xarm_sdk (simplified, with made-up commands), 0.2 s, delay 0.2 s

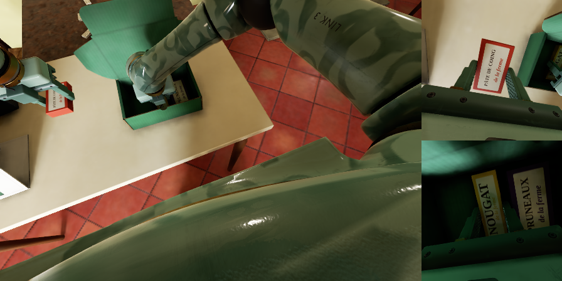R 546 -1 25, 36 -1 -93, -4 -100 0, 40. L 534 241 163, 22 -2 -97, -6 -100 1, 53. Base. Camera 128 -21 548, 36 -14 -92, -38 -93 0
right.set_servo_cartesian([546.1, -0.6, 24.5, -180.0, -21.1, -2.1])
right.set_gripper_position(312)
left.set_servo_cartesian([533.7, 241.3, 163.4, 179.5, -12.9, -3.1])
left.set_gripper_position(408)
base.move(0.0, 0.0, 0.0)

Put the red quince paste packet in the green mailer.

right.set_servo_cartesian([545.8, -0.7, 23.0, -180.0, -21.0, -2.1])
right.set_gripper_position(374)
left.set_servo_cartesian([533.5, 241.1, 163.7, 179.5, -12.9, -3.1])
left.set_gripper_position(394)
